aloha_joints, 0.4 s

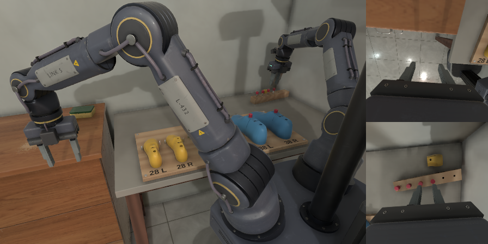R joints 18 40 -10 54 -9 67 -15, 591 -486 105, 19 -3 -98, -17 -98 0, 27. L joints 17 21 -34 77 -2 71 -58, 376 559 130, 0 0 -100, -18 -98 0, 60. Torso joints 403. Base. Camera -195 458 499, 79 -38 -49, -45 -89 -3
[0.300, 0.367, -0.594, 1.338, -0.031, 1.235, -1.009, 0.54, 0.322, 0.703, -0.173, 0.943, -0.156, 1.162, -0.258, 0.25, 0.403, 0.000, 0.000, 0.000]

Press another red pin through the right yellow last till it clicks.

[0.299, 0.366, -0.595, 1.339, -0.032, 1.235, -1.009, 0.54, 0.378, 0.761, -0.163, 0.870, -0.137, 1.154, -0.306, 0.25, 0.403, 0.000, 0.000, 0.000]
